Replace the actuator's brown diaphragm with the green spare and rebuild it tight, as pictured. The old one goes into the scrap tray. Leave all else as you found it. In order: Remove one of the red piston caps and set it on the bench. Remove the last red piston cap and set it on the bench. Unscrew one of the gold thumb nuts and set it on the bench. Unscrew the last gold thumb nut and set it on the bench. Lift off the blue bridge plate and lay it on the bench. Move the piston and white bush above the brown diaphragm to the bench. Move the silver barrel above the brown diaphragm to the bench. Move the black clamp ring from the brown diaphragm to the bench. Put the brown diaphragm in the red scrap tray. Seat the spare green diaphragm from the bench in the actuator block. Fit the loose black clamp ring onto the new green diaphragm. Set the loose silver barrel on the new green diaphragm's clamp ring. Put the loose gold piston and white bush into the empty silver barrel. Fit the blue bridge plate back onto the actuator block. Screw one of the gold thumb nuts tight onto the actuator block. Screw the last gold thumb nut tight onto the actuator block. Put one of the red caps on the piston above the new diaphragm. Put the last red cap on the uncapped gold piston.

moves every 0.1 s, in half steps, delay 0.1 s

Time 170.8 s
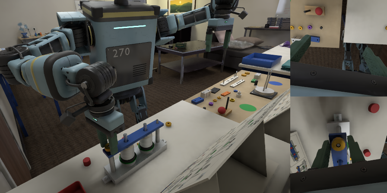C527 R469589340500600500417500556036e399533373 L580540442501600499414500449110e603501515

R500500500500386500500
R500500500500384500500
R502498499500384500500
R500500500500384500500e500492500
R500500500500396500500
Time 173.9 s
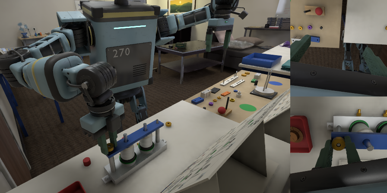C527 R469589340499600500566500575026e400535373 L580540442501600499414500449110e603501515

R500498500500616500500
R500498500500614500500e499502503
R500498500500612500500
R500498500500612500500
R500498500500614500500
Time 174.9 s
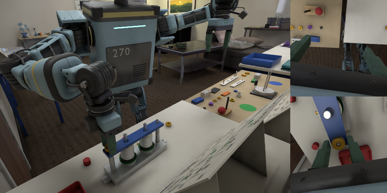C527 R469589340500600500561500421036e400537374 L580540443501600499414500449110e603501515

R500502500500442500500
R500500500500404500500
R500500500500390500500
R500500500500386500500e499488498
R500500500500386500500
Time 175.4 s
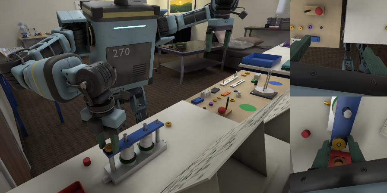C527 R469589340500600500591500459036e400537374 L580540442501600499414500449110e603501515

R500498500500386500500
R500500500500386500500
R500500500500386500500
R500500500500386500500e499488498
R500500500500388500500
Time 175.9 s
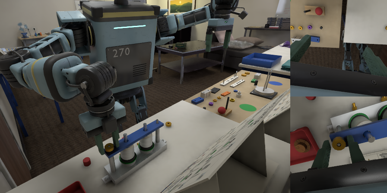C527 R469589340500600500572500569036e400535374 L580540442501600499414500449110e603501515

R500498500500388500500
R500502500500386500500
R500500500500386500500
R500500500500386500500e499490498
R500500500500386500500
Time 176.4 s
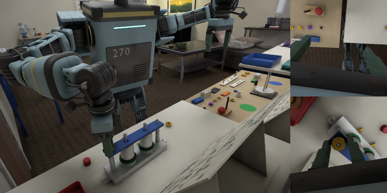C527 R469589340500600500484500599036e400534373 L580540442501600499414500449110e603501515

R500498500500386500500
R500500500500388500500
R500500500499388498500e497492499
R500500500499386498500
R500498500500386500500
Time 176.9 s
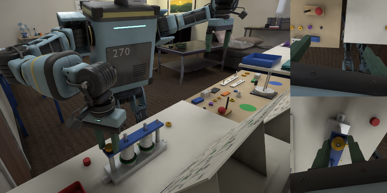C527 R469589340500600500403500524036e399532373 L580540442501600499414500449110e603501515

R502500499500386500500
R502500499500400500500e500492500
R500500500500444500500
hold
R500502500500498500500
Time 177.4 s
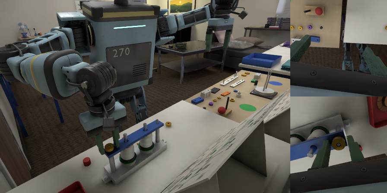C527 R469589339500600500420500439036e399530373 L580540442501600499414500449110e603501515

R500500500
hold
R500500500500502500464
R500500500
hold
hold
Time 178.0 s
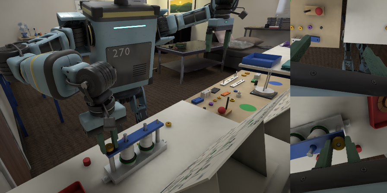C527 R469589340500600500421500439026e399530373 L580540443501600499414500449110e603501515

R500500500500514500500
R500500500500556500500
R500500500500594500500
R500500500500610500500
R500500500500614500500e500500500
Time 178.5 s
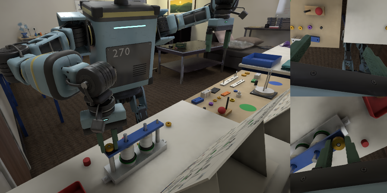C527 R469589340500600500404500473025e399531373 L580540442501600499414500449110e603501515

R500500500500614500500
R500500500500612500500
R500500500500612500500
R500500500500614500500e500502500
R500500500502614499500
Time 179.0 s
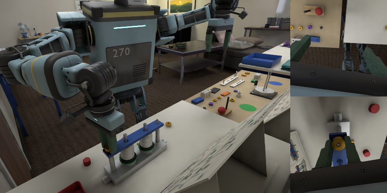C527 R469589340500600500430500571025e399533373 L580540442501600499414500449110e603501515

R500500500502612499500
R498500501500614500500
R498500501501614502500e500502500
R498500501503612501500
R500500500502612499500
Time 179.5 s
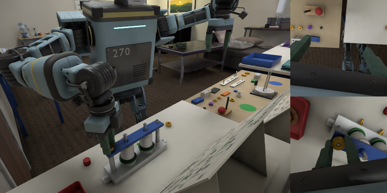C527 R469589340500600500529500596025e399534373 L580540442501600499414500449110e603501515

R500500500502614499500
R500500500502614499500e501502502
R500500500502614499500
R500500500502612499500
R500500500500612500500
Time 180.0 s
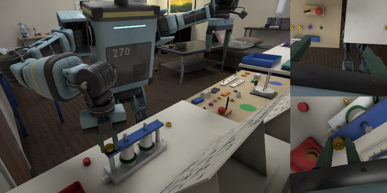C527 R469589340500600500598500521025e400535374 L580540442501600499414500449110e603501515

R500500500500614500500e498504501
R500500500500614500500
R500500500500614500500
R500500500500602500511
R500500500500560500500
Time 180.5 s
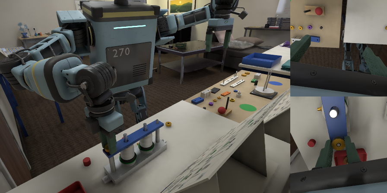C527 R469589340500600500565500424025e400538374 L580540442501600499414500449110e603501515

R500500500500520500500
hold
R500500500500488500500
R500500500500448500500e499490496
R500500500500408500500
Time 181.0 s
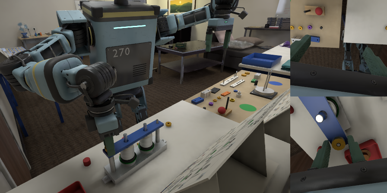C527 R469589340500600500545500411036e400539374 L580540442501600499414500449110e603501515

R500500500500390500500
R500500500500386500500
R500500500500386500500e499490498
R500500500500386500500
R500500500500386500500
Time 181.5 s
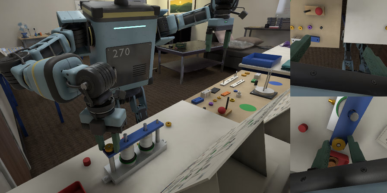C527 R469589340500600500599500488036e400536374 L580540442501600499414500449110e603501515

R500500500500386500500
R500500500500388500500e500488500
R500500500500388500500
R500498500500386500500
R499502503500386500500
